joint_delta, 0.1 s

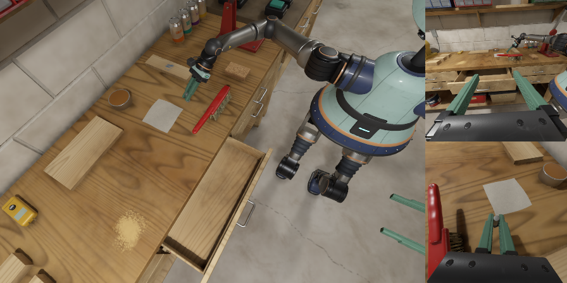R joints 101 125 -92 102 -94 53 -1, 301 -675 947, 65 -26 -71, -38 -92 -1, 11. L joints 56 35 -28 92 122 -74 135, 467 65 1103, -4 -99 -16, -100 3 4, 80. Torso joints 276. Camera 740 -240 1664, -38 -28 -88, -50 86 -6

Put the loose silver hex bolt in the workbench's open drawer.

R496487568500510563510497
